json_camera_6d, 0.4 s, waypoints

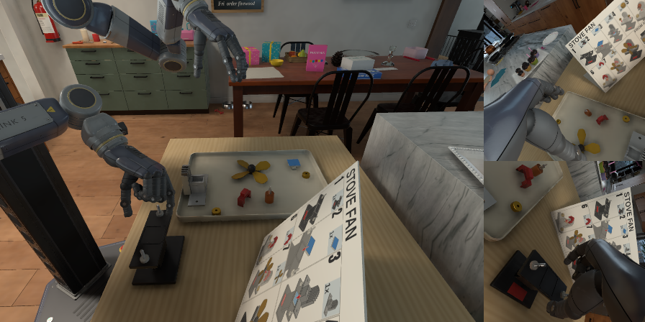R -191 101 506, 1 99 10, 100 -1 1, 45, tips 15 6 125, 15 88 125, 6 44 74, -10 41 66, -21 39 60. L -62 -204 581, 2 89 46, -82 -24 51, 96, tips 15 12 123, 21 -106 124, 4 -106 125, -13 -107 122, -28 -104 102. Base. Camera 497, -1 -83 -56
{"right": {"position": [-0.191, 0.101, 0.506], "rotation": [-0.013, -0.101, 0.995, 1.000, -0.014, 0.012], "gripper": 0.045, "thumb": [0.015, 0.006, 0.125], "index": [0.015, 0.088, 0.125], "middle": [0.006, 0.044, 0.074], "ring": [-0.010, 0.041, 0.066], "little": [-0.021, 0.039, 0.060]}, "left": {"position": [-0.062, -0.204, 0.581], "rotation": [-0.565, 0.393, -0.725, -0.825, -0.244, 0.510], "gripper": 0.096, "thumb": [0.015, 0.012, 0.123], "index": [0.021, -0.106, 0.124], "middle": [0.004, -0.106, 0.125], "ring": [-0.013, -0.107, 0.122], "little": [-0.028, -0.104, 0.102]}, "base": [0.000, 0.000, 0.000]}

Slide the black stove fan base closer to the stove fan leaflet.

{"right": {"position": [-0.184, 0.122, 0.510], "rotation": [-0.019, -0.100, 0.995, 1.000, -0.023, 0.016], "gripper": 0.045, "thumb": [0.015, 0.006, 0.124], "index": [0.015, 0.088, 0.125], "middle": [0.006, 0.044, 0.074], "ring": [-0.010, 0.041, 0.066], "little": [-0.021, 0.039, 0.060]}, "left": {"position": [-0.063, -0.203, 0.580], "rotation": [-0.565, 0.394, -0.725, -0.825, -0.243, 0.511], "gripper": 0.096, "thumb": [0.015, 0.012, 0.123], "index": [0.021, -0.106, 0.124], "middle": [0.004, -0.106, 0.125], "ring": [-0.013, -0.107, 0.122], "little": [-0.028, -0.104, 0.102]}, "base": [0.000, 0.000, 0.000]}
